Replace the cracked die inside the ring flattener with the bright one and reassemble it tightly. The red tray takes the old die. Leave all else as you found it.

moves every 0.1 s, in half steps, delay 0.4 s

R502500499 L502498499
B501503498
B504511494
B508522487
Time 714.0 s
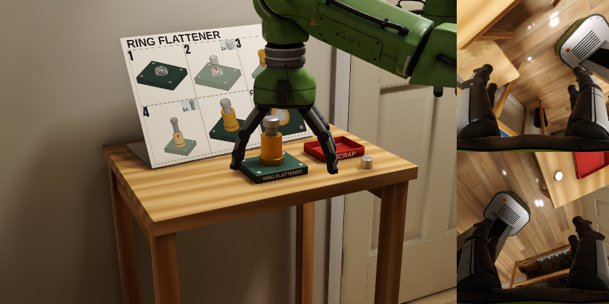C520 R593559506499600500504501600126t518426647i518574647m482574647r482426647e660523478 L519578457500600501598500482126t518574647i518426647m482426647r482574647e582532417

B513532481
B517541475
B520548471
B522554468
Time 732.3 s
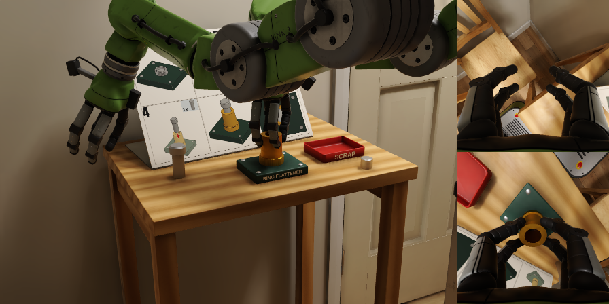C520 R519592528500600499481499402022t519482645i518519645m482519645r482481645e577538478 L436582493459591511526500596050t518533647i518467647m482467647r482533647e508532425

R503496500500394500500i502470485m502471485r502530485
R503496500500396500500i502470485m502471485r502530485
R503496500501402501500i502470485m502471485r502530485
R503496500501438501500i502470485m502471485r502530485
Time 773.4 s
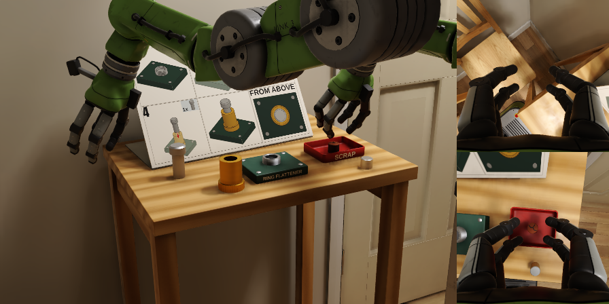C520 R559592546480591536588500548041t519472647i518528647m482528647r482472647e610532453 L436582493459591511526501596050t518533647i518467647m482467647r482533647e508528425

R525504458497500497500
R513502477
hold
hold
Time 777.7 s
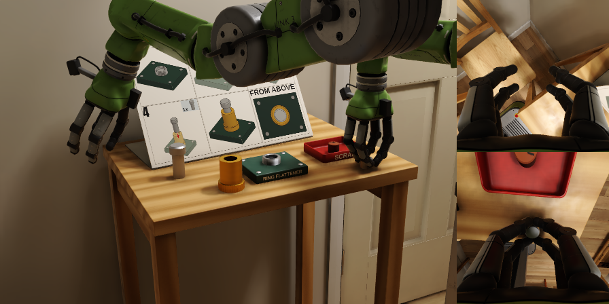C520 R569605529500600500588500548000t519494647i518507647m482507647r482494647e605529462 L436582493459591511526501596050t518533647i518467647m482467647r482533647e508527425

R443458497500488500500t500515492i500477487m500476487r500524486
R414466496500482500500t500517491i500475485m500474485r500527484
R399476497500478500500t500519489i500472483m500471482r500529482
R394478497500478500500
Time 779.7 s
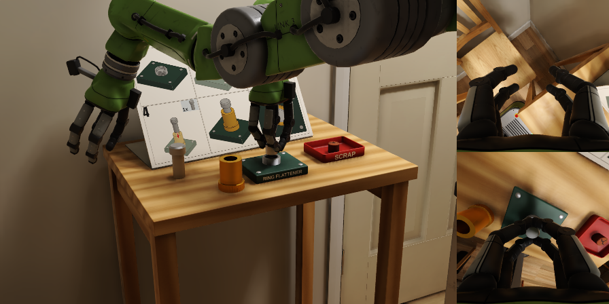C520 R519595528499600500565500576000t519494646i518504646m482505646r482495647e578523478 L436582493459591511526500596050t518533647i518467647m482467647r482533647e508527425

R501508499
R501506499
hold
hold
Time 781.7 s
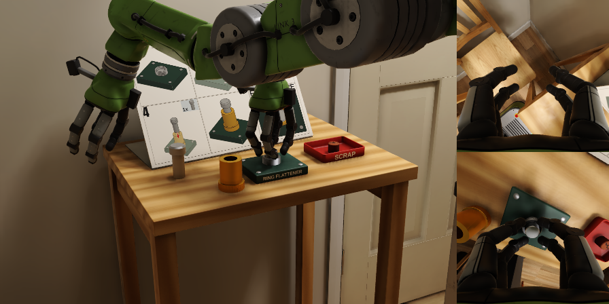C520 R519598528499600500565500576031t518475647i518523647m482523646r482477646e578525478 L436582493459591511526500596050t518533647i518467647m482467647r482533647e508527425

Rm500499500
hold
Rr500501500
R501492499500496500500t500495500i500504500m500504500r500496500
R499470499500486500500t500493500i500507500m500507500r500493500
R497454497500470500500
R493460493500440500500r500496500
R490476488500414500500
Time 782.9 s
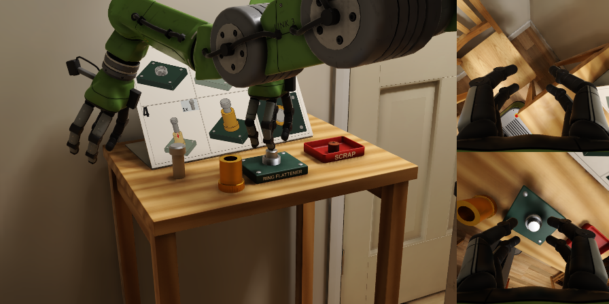C520 R517591527499600500535500594048t518468646i518532647m482532646r482468647e577523477 L436582493459591511526500596050t518533647i518467647m482467647r482533647e508527425

R488498486500404500500
R488496486500404500500e490516499 Le499498501
R487496485500404500500
R488498486500404500500
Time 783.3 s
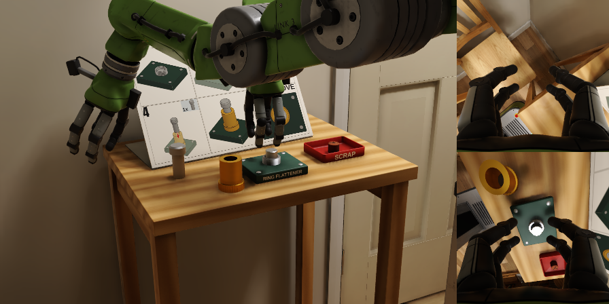C520 R514589524500600500463500593049t518468646i518532647m482532646r482468647e575524477 L436582493459591511526500596050t518533647i518467647m482467647r482533647e508527425

R488496486500404500500
R490496485500404500500
R487496485500402500500
R488498486500402500500
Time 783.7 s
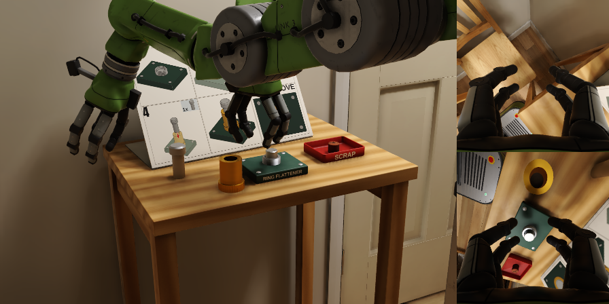C520 R511589522500600500415500553049t518468646i518532647m482532646r482468647e574527476 L436582493459591511526500596050t518533647i518467647m482467647r482533647e508527425

R490498485500404500500
R488496483500404500500
R487496485500404500500
R490498485500404500500
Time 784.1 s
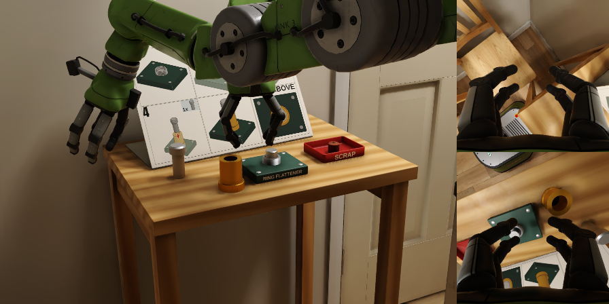C520 R507589518500600500404500473049t518468646i518532647m482532646r482468647e572529475 L436582493459591511526500596050t518533647i518467647m482467647r482533647e508527425

R490496485500404500500
R490496485500402500500
R490496485500402500500
R488496483500404500500
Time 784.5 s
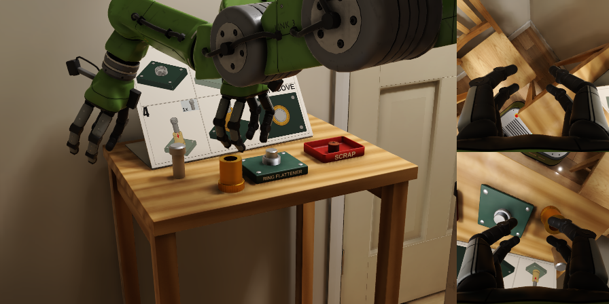C520 R504588515500600500446500416049t518468646i518532647m482532646r482468647e570530474 L436582493459591511526500596050t518533647i518467647m482467647r482533647e508527425

R488496483500404500500
R491498483500404500500
R490496485499406501500
R491496486499416501500
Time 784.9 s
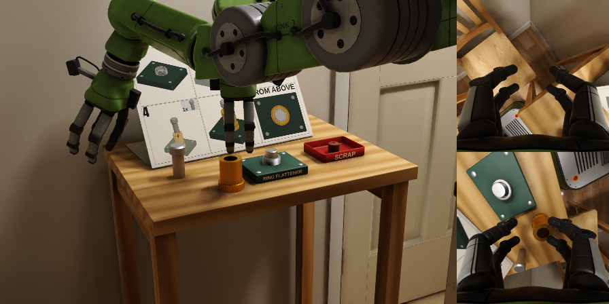C520 R501588512500600500516500401049t518468646i518532647m482532646r482468647e568532473 L436582493459591511526500596050t518533647i518467647m482467647r482533647e508527425

R494498489500436500500
R497498492500456500500
R500496497500478500500
hold
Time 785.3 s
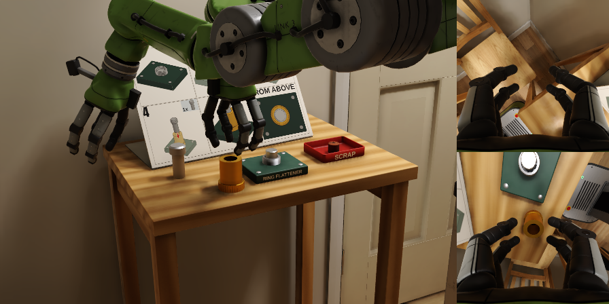C520 R498587509500600500577500436049t518468646i518532647m482532646r482468647e566533473 L436582493459591511526500596050t518533647i518467647m482467647r482533647e508527425

R504500498
hold
R501506499e500490500 Le499488501
R501530499
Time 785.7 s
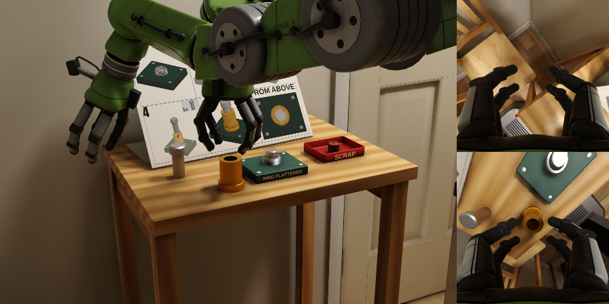C520 R497587508500600500591500460049t518468646i518532647m482532646r482468647e566533472 L436582493459591511526500596050t518533647i518467647m482467647r482533647e508527425

R504548498
R504546498
R501530501
R503516500
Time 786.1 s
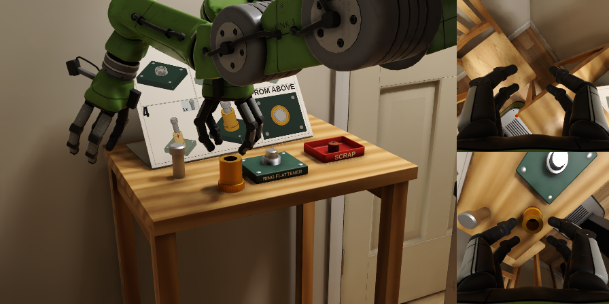C520 R497588507501600500591499459049t518468646i518532647m482532646r482468647e566532472 L436582493459591511526501596050t518533647i518467647m482467647r482533647e508526425

hold
hold
hold
Rt500504500i500496500m500497500r500504500
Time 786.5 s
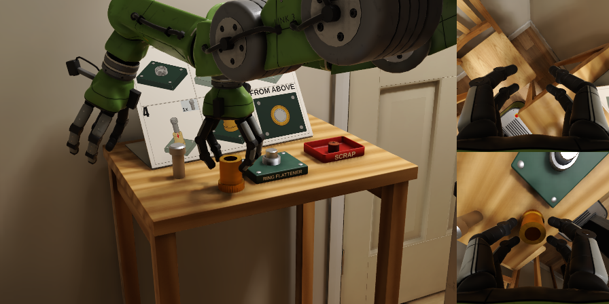C520 R497597508501600500591499459049t518468646i518532647m482532646r482468647e566534472 L436582493459591511526501596050t518533647i518467647m482467647r482533647e508525425

Rt500509500i500490500m500491500r500510500
Rt500512500i500488500m500488500r500512500
Rt500510500i500489500m500489500r500511500
Rt500505499i500492498m500493499r500508498
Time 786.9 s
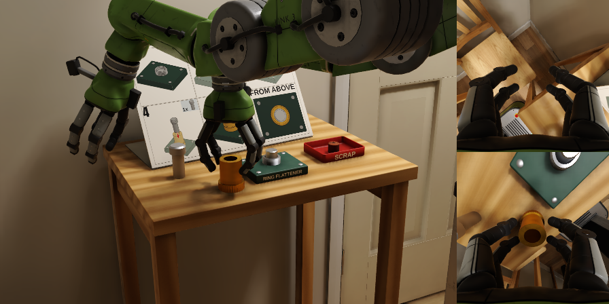C520 R498598507500600500591500459048t518468646i518532647m482532646r482468647e566535472 L436582493459591511526500596050t518533647i518467647m482467647r482533647e508525425

Rt500511495i500483493m500484494r500517493
Rt500517493i500476489m500477490r500524489
Rm500479491
R504490501t500515494i500479491r500522491
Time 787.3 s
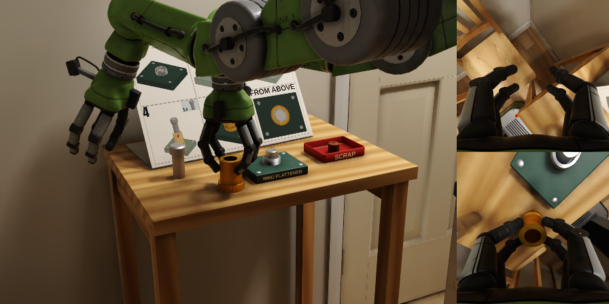C520 R497598508500600500591500459027t518478647i518522647m482522647r482478647e566534472 L436582493459591511526500596050t518533647i518467647m482467647r482533647e508525425

R507470504
R515450514i500478491m500480492r500522491
R532440530t499517493i500474489m500476490r500525489
R551444545t499519491i500471486m500473487r500529486
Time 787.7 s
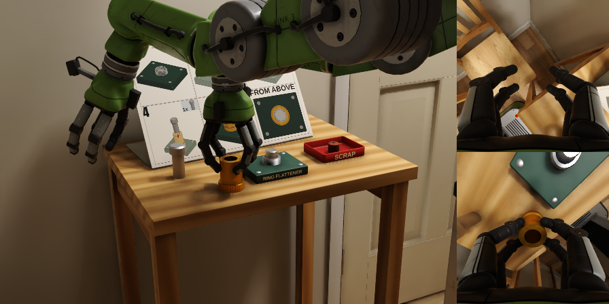C520 R498598507501600500591499459023t519480645i518519645m482519645r482481645e566535472 L435582493459591511526500596050t518533647i518467647m482467647r482533647e508525425

R559448554500498500500t499521491i500469485m500471486r500531485
R562454557
R562460557500498500500r500530485
R557476550
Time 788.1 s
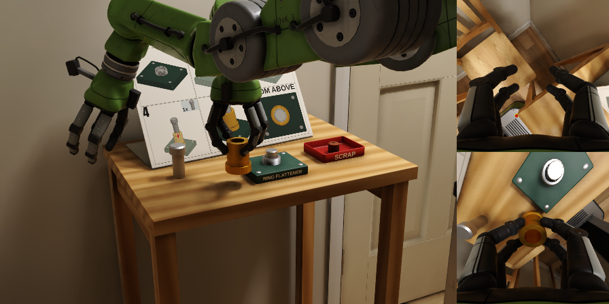C520 R503589512500600500591500459023t519481645i518519645m482519645r482481645e569534473 L435582493459591511526500596050t518533647i518467647m482467647r482533647e508525425

R538510532
R518534513
R506534503
R503520500
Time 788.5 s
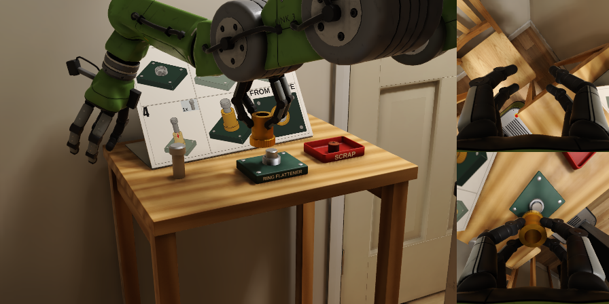C520 R517580526500600500592500460022t519481645i518519645m482519645r482481645e576532478 L436582493459591511526500596050t518533647i518467647m482467647r482533647e508525425

R501506499
hold
hold
R503502497
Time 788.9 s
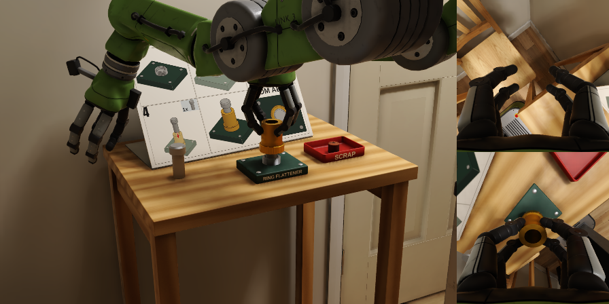C520 R519587528500600500592500460022t519481645i518519645m482519645r482481645e577535478 L436582493459591511526501596050t518533647i518467647m482467647r482533647e508525425

R503508497
R501510499
R503508500
R503506500
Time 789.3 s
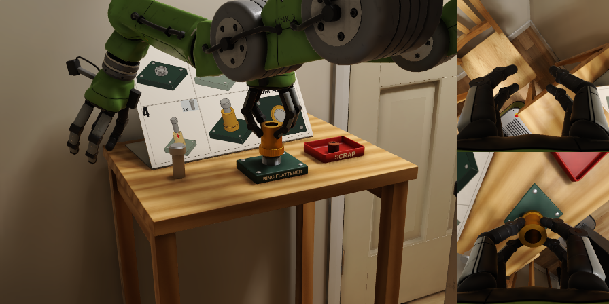C520 R519588528500600500592500460022t519481645i518519645m482519645r482481645e577535478 L436582493459591511526500596050t518533647i518467647m482467647r482533647e508525425

R503508497
hold
hold
hold
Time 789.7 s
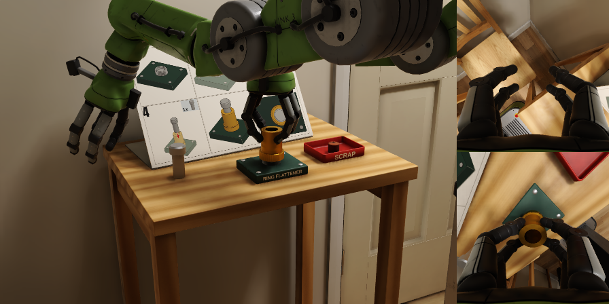C520 R519591528500600500592500460022t519481645i518519645m482519645r482481645e578536478 L436582493459591511526501596050t518533647i518467647m482467647r482533647e508525425

R503498500500544500500
R503498500500590500500
R504498498500606500500
R504498498500606500500
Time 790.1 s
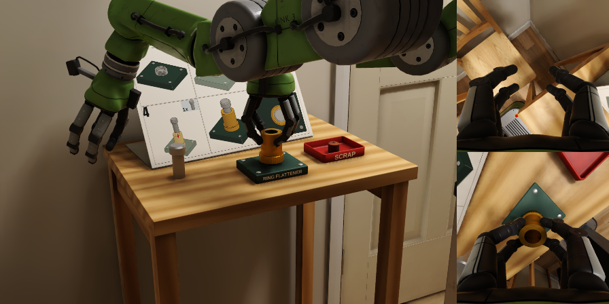C520 R519592527500600500592500460022t519481645i518519645m482519645r482481645e578537478 L436582493459591511526500596050t518533647i518467647m482467647r482533647e508525425

R503498500500606500500
R504498498500608500500e499494501
R504498498500608500500
R504498498500608500500
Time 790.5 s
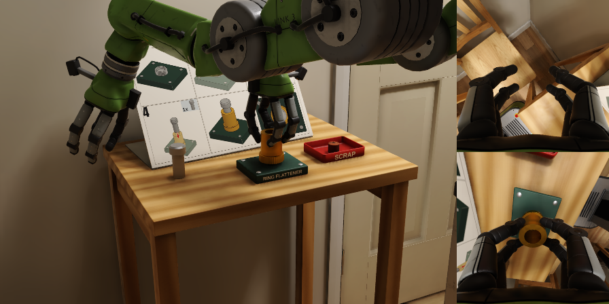C520 R519592527500600500551500414022t519481645i518519645m482519645r482481645e578535478 L436582493459591511526500596050t518533647i518467647m482467647r482533647e508525425

R504498498500606500500
R504498498500606500500
R504498498500608500500
R504498498500608500500
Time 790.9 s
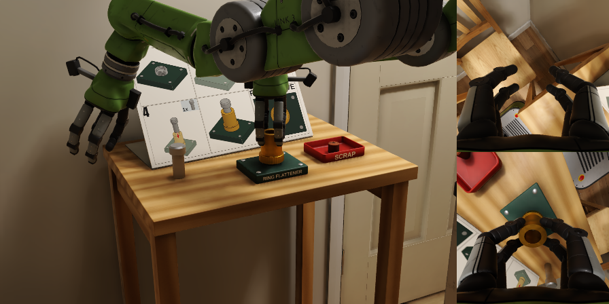C520 R519592528500600500463500407022t519481645i518519645m482519645r482481645e578532478 L435582493459591511526501596050t518533647i518467647m482467647r482533647e508525425

R504498498500606500500
R504498498500606500500e501492501
R504498498500608500500
R504498498500608500500
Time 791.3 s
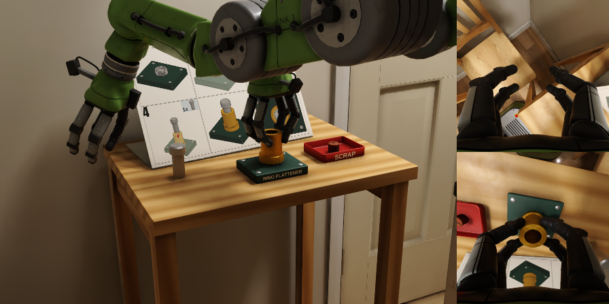C520 R519592528500600500411500454022t519481645i518519645m482519645r482481645e578530478 L436582493459591511526500596050t518533647i518467647m482467647r482533647e508525425

R504498498500606500500
R504498498500606500500
R504498498500608500500
R504498498500608500500e499490501
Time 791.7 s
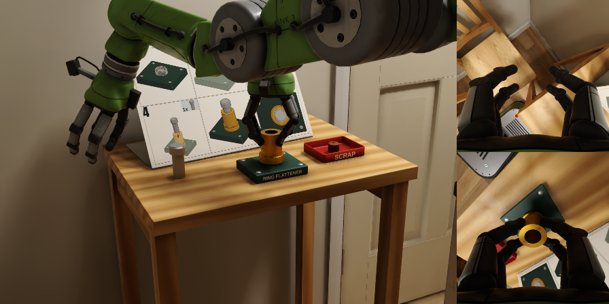C520 R519592528500600500409500542022t519481645i518519645m482519645r482481645e578527478 L436582493459591511526500596050t518533647i518467647m482467647r482533647e508525425

R504498498500606500500
R504498498500608500500i501470485m501471486r501530486
R504498498500608500500i501470485m501471486r501530486
R503498500500606500500i501470485m501471486r501530485
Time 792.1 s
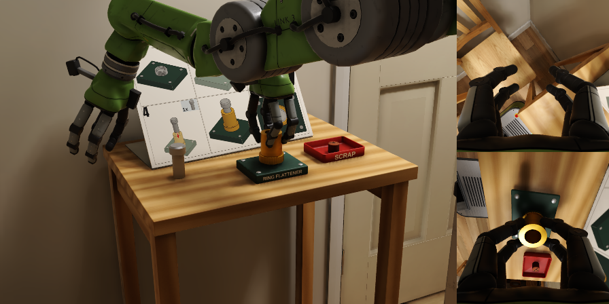C520 R519592528500600500467500595022t519481645i518519645m482519645r482481645e578524478 L436582493459591511526500596050t518533647i518467647m482467647r482533647e508525425

R503498500500606500500i501470485m501471486r501530485
R503498500500608500500i501470485m501471486r501530485e497490503
R503498500500608500500i501470485m501471486r501530485
R503498500500600500500i501470485m501471486r501530485
